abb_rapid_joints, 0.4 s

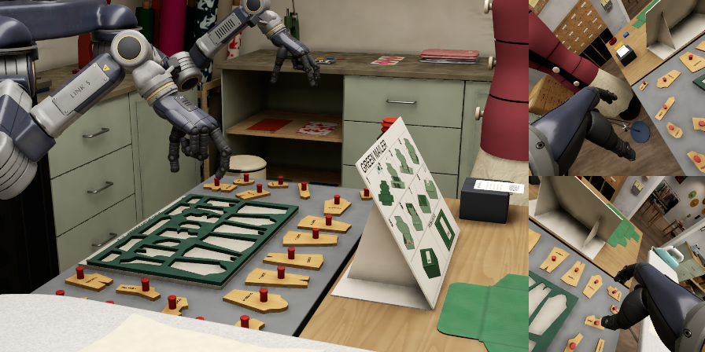R joints 51 70 -54 99 52 -95 28, 537 -268 254, -1 0 -100, 100 1 -1, 75, tips 15 1 124, 23 89 125, 6 93 125, -10 40 66, -21 39 60. L joints 80 76 -47 84 72 -93 -8, 458 502 289, 0 0 -100, -100 0 0, 96, tips 15 12 123, 23 -106 124, 6 -106 125, -10 -40 66, -21 -39 60. Torso joints 549. Base. Camera 1099 -1389 612, -35 89 -29, 93 36 -1
T_ROB_R: MoveAbsJ [51.3,70.3,-54.0,99.3,52.0,-95.2,27.6], vmax, fine, tool0;
T_ROB_R: g_MoveTo 74.8;
T_ROB_R: Set_thumb [15.2,1.0,124.2];
T_ROB_R: Set_index [23.4,88.8,125.2];
T_ROB_R: Set_middle [6.1,92.8,125.3];
T_ROB_R: Set_ring [-9.7,40.1,66.2];
T_ROB_R: Set_little [-21.4,39.1,59.8];
T_ROB_L: MoveAbsJ [80.1,75.6,-47.1,84.5,72.2,-92.7,-7.6], vmax, fine, tool0;
T_ROB_L: g_MoveTo 96.0;
T_ROB_L: Set_thumb [15.1,12.3,123.0];
T_ROB_L: Set_index [23.3,-105.5,124.3];
T_ROB_L: Set_middle [5.9,-106.1,125.3];
T_ROB_L: Set_ring [-9.7,-40.2,66.3];
T_ROB_L: Set_little [-21.4,-39.1,59.8];
Set_torso [548.7];
Set_base [0.0,0.0,0.0];

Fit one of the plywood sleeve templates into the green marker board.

T_ROB_R: MoveAbsJ [46.6,64.4,-60.1,85.9,44.6,-80.4,22.5], vmax, fine, tool0;
T_ROB_R: g_MoveTo 37.5;
T_ROB_R: Set_thumb [15.2,20.3,124.3];
T_ROB_R: Set_index [23.9,69.0,125.4];
T_ROB_R: Set_middle [6.0,72.6,125.4];
T_ROB_R: Set_ring [-9.8,40.3,66.5];
T_ROB_R: Set_little [-21.3,39.5,60.7];
T_ROB_L: MoveAbsJ [80.1,75.5,-47.1,84.5,72.2,-92.6,-7.6], vmax, fine, tool0;
T_ROB_L: Set_thumb [15.0,12.0,123.1];
T_ROB_L: Set_index [23.1,-105.6,124.3];
T_ROB_L: Set_middle [6.0,-106.2,125.3];
T_ROB_L: Set_ring [-9.8,-40.5,66.4];
T_ROB_L: Set_little [-21.3,-39.5,60.7];
Set_base [-0.1,0.0,0.0];
